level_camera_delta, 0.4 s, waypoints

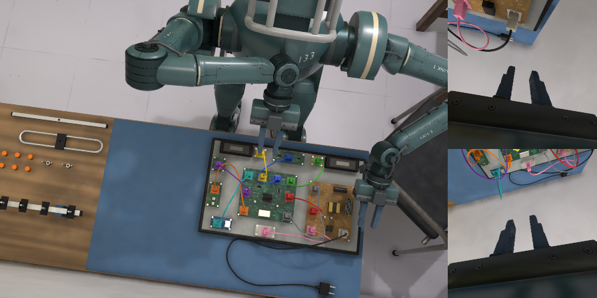R 117 1082 231, -11 69 -71, 99 0 -15, 26. L 416 1282 58, -13 50 -85, 99 1 -15, 27. Base. Camera 1420, 1 98 21, 100 -1 0

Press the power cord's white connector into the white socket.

R500500500 L521476479497500501500 B500500500
